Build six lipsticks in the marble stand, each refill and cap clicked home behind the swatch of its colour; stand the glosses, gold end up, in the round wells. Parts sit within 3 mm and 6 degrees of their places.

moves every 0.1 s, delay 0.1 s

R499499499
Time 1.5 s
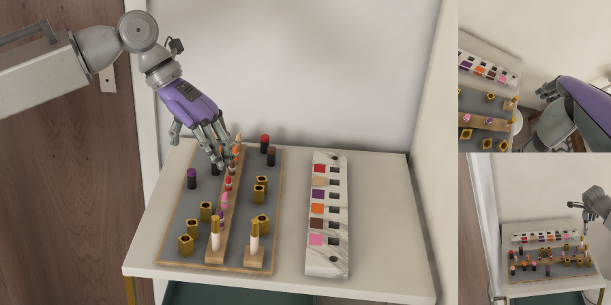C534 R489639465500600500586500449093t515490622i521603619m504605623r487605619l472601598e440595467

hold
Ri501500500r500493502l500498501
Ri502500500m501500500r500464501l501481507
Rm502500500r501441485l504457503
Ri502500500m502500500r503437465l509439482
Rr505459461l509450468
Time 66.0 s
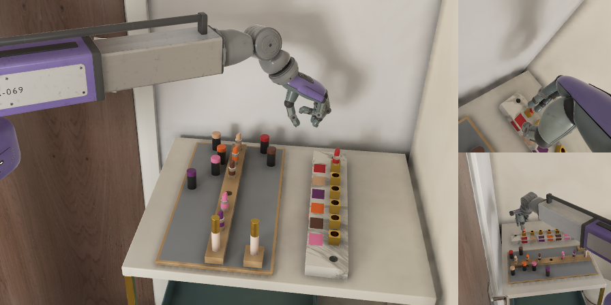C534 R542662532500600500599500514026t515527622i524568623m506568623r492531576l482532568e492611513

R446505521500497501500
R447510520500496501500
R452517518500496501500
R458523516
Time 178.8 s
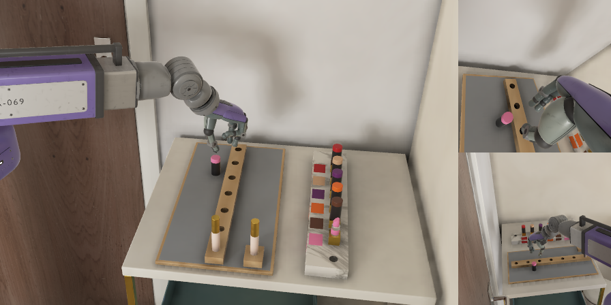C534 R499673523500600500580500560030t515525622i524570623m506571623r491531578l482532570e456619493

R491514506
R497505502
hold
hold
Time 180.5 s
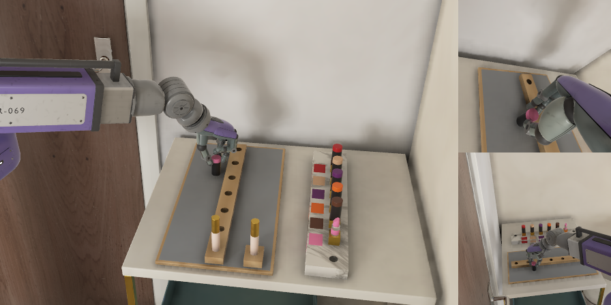C534 R494686527500600500580500560016t515532622i524562623m506563623r491531579l482532570e452630496

Rt502515494i499492498m500491497r500499496l502499496
Rt502516494i499491498m500490496r500499496l501500496
Rr500499496l501499496
Ri498491498r500499496l501499496
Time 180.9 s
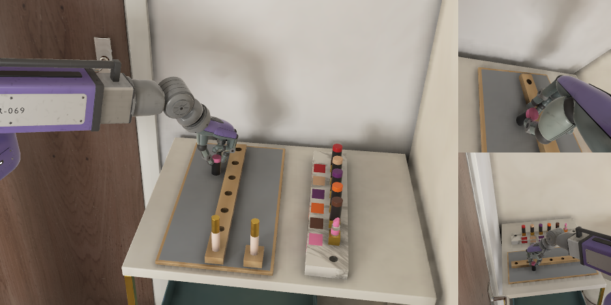C534 R494686527500600500580500560013t516534622i524563623m506563623r492530573l484531564e452630496

R499497499t501517494r500499496l501500496
R500488499
R501477497r500499496
R508466490r500499496l500500498
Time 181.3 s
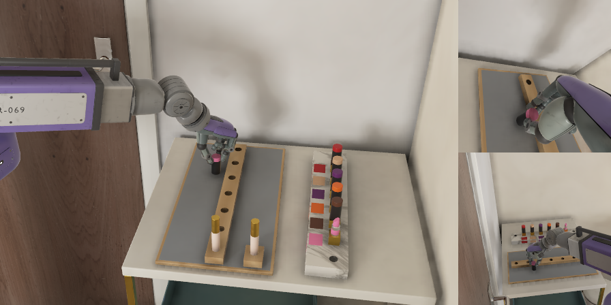C534 R494684527500600500580500560013t515534622i524562623m506562623r492529569l484531559e452628496

R516461481
R527464471t502518493i498490498m499489496r500500496
R535470463t503521491i498489497m499488495
R539478457t503523490i498488497m499487494
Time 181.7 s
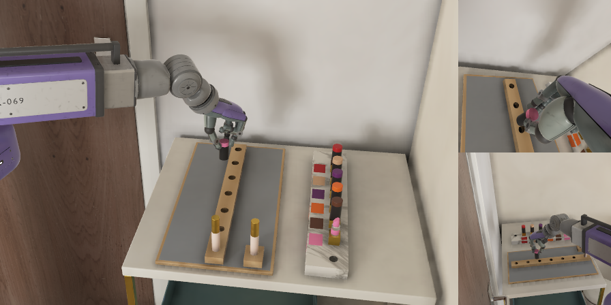C534 R498671522500600500580500560013t515534622i524562623m506562623r492528566l484531557e457617490

R540484455r500501498
R542490454
R542493454r500501498
R542496454
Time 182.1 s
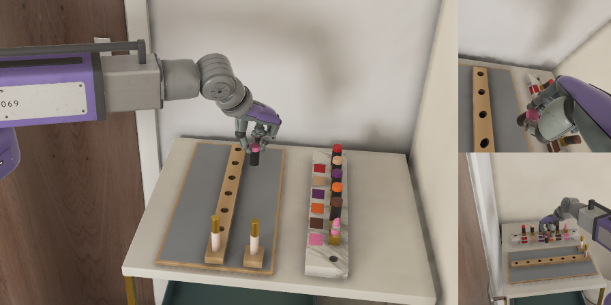C534 R515663504500600500580500560013t516534622i523562623m505561622r492528565l484531556e473611476

R541499454
R542501454
R541501454
R540502456
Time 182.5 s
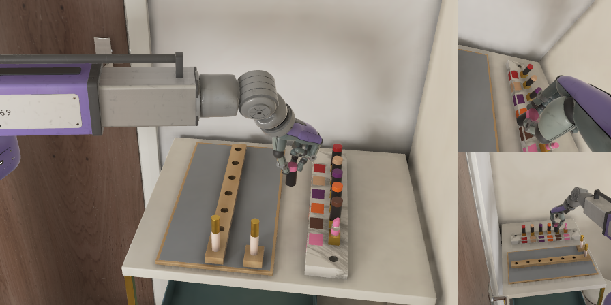C534 R535662482499600501580500560013t516534622i523561623m505561622r493529565l484531556e490611460

R537503459
R530505466
R522505474
R511502486
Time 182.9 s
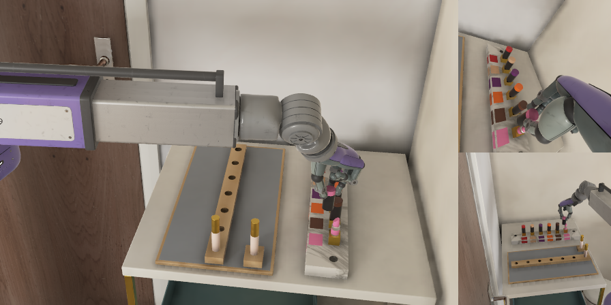C534 R550664466499600500580500560013t516534622i523561623m505561622r493529565l484531556e505613446

hold
hold
hold
hold
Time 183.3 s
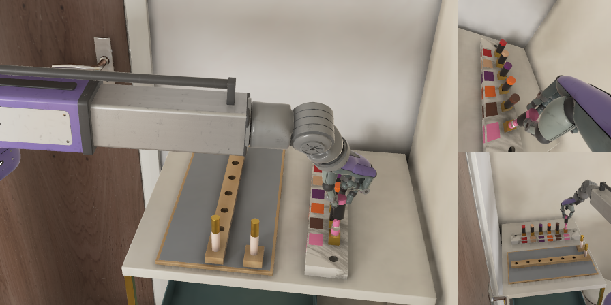C534 R553665462500600500580500560013t516534622i523561623m505561622r493529565l484531556e508613443

R498500500t503527487i498487496m500486494
R497501500t503528487i498486496
R497503500m500486493
R498505500m500485493
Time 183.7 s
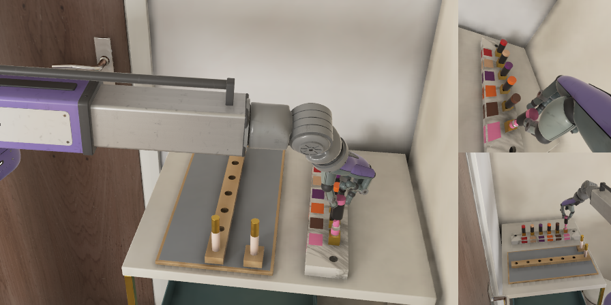C534 R553666462500600500580500560012t516534622i524562623m506562623r493529565l484531556e508614443

R499508500
R499511500
R499513500
R499513499
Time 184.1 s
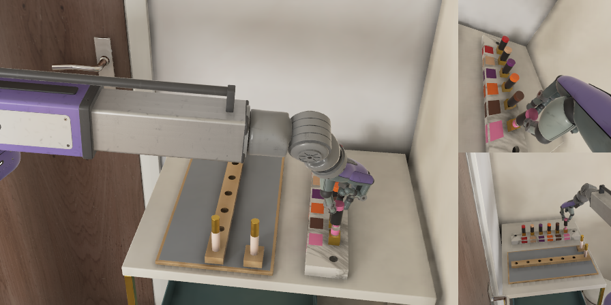C534 R553669462500600500580500560013t516534622i524561623m507562623r493529565l484531556e508617443

R499511499
R499509499
R498508500
R498507500
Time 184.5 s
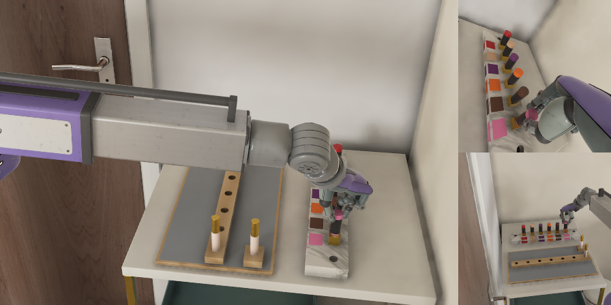C534 R553674462500600500580500560013t516534622i524561623m507562623r493529565l484531556e508622443

R499506500
R499506499
R499508499
R499510499
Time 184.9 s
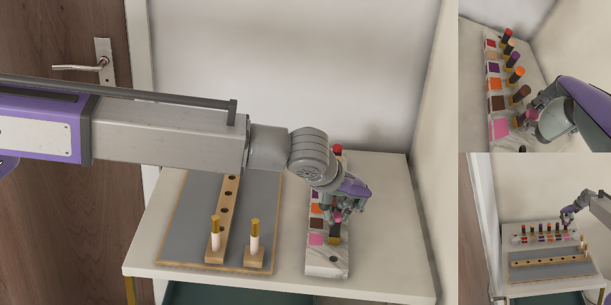C534 R553676462500600500580500560012t516534622i524561623m507561623r493529565l484531556e508623443

R499510500
Rt503529486
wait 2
R499506500t502515494i498493498m499493497
R499504500t500500501i500499500m500499500r500500501l500500501
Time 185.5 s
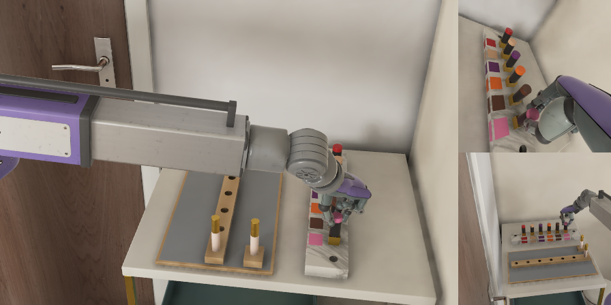C534 R553677462501600500580499560012t515534622i524561623m507561622r493529565l484531556e508624443

R499502499t500499500i500501500m500501500r500500501l500500501
R499500499r500500499l501500500
R499498499t500500499i500501500m500501500r500500499l500500499
R499495500i500501500m500501500
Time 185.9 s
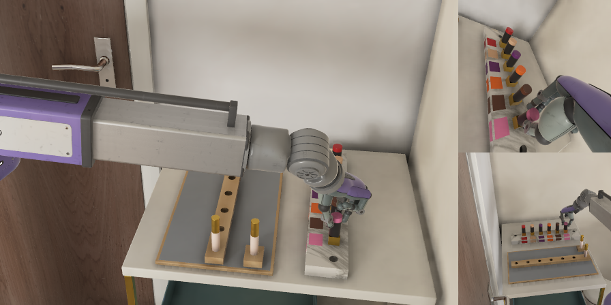C534 R553677462500600500580500560017t515531622i524563623m507563623r493529565l484531557e508624443

R499485500t500496499i500506500m500505500r500500501l500500501
R495475499t500494500i500507500m500508500r499500503l500500505
R480472495t500495500r499501509l500499508
R463476492t500498500i499502500m499502500l499501508
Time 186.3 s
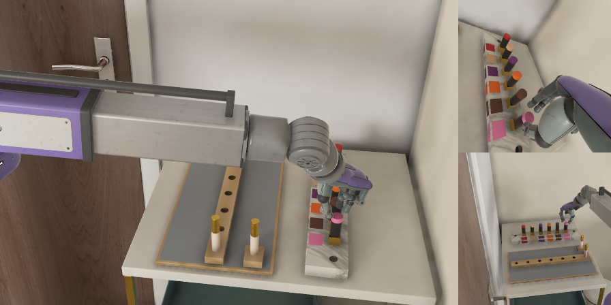C534 R552670462500600500580500560027t515527622i524568623m507569623r492529567l483530558e507619444

R448483489r499501506
R441491487r499502504l500501503
R440498487r500501503l500501502
R444502488r500501503l500501502
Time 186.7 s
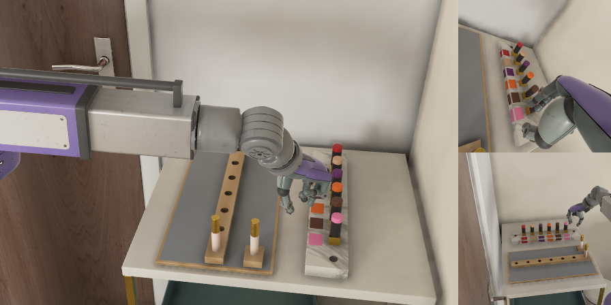C534 R534665459500600500580500560028t515526622i523569623m506569623r491530575l482531565e488613440

R455506490l500501505
R467508492
R481506495
hold
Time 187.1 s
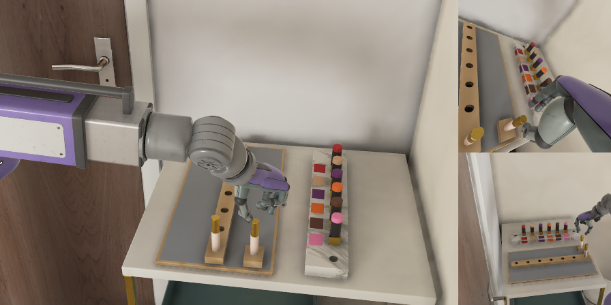C534 R515667455501600500580499560028t515526622i523569623m506569623r491531578l482532569e469615438

hold
hold
R499508500t500503500i500496500m500497500
R499517500t500504500i500494500m500496500
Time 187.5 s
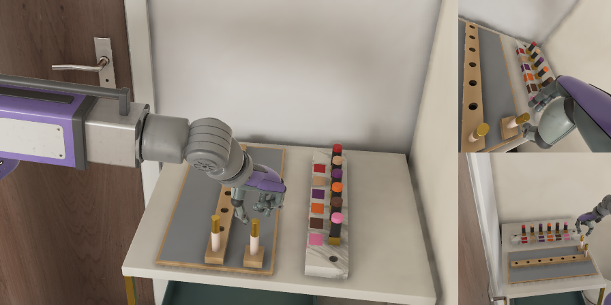C534 R513668454500600500580500560028t515526622i523569623m506569623r491531578l482532570e468615437

R499519499t500504500m500496500
R499514499t500504500i500494499m500496500
R499508499t500504500i500494499m500496500
Rm500496500
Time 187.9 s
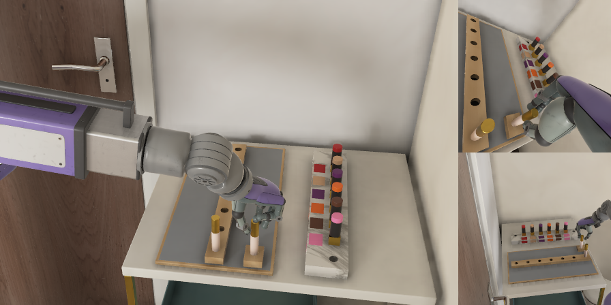C534 R513674455500600500580500560019t515530622i523563623m506565623r491531578l482532570e468621437

Rt500504500m500496500
Rt500504500i500497499m500496500
Rt500499500i501500500m500496500
Ri500501500m500496500
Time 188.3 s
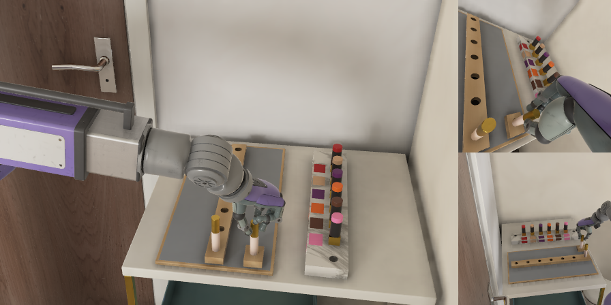C534 R513675455500600500580500560011t515533622i524559622m506560623r491531578l482532570e468622437

Rt500503499i500503501m500499500
Rt501510497i499500500m500499499r500499497l500500499
Rt501512497m500499499r500499496l501499496
Rt500507498m500497498
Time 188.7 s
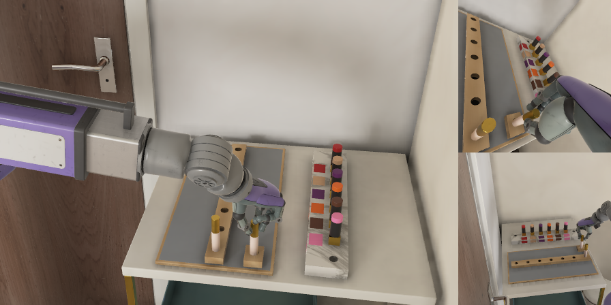C534 R513675455500600500580500560011t515534622i524561623m506559623r491531578l482532570e468622437

Rm500495498r500499496l501499496
Rt500506498i499496499m500493497r500499496l501500496
Rt500508497r500499496l501500496
Rr500499496l501500496
R499497499r500499496l501500496
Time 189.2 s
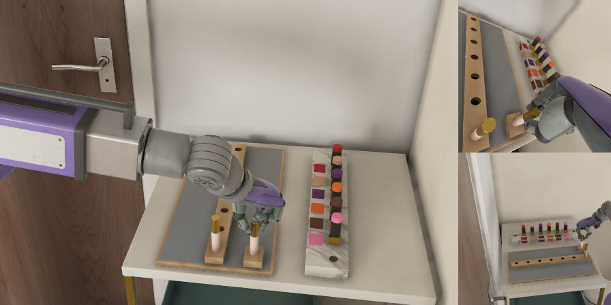C534 R513675455500600500580500560009t516536621i523560622m507559623r492530572l483531563e468622437

R499487499r500499496
R502476499r500499496l500500497
R515470498r500500496
R530470496
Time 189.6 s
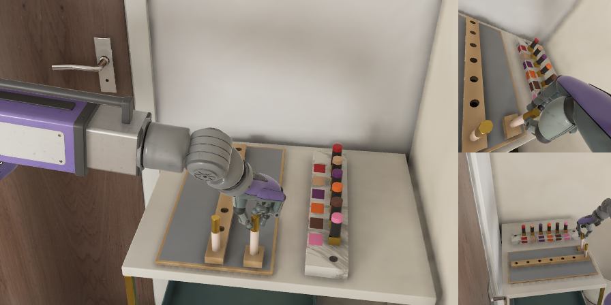C534 R513671454500600500580500560009t516536621i523560622m507559623r492528568l484531559e468618437

R547481493t499508497r500500497
R557493492
R560502492t499510497i500496499m499493497r500500497
R555508492t500511496i500495499m499492496
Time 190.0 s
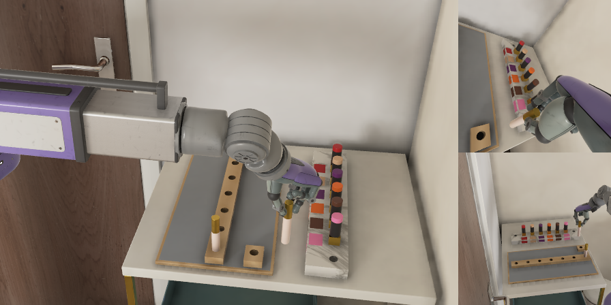C534 R528663453499600500580500560009t515536621i523560622m507559623r492528566l483531557e486611435

R542513493t500513496m499491496
R527515495i499495499
R512510498
R503504499t501513495
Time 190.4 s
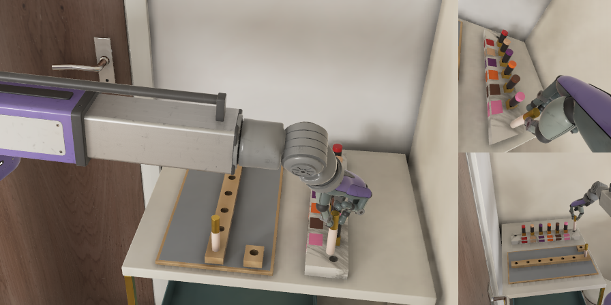C534 R550668450499600500580501560008t515536622i524559622m506559622r492528565l483531557e505616433

Rt500508497i499498500m499494498
hold
hold
Rt500509497
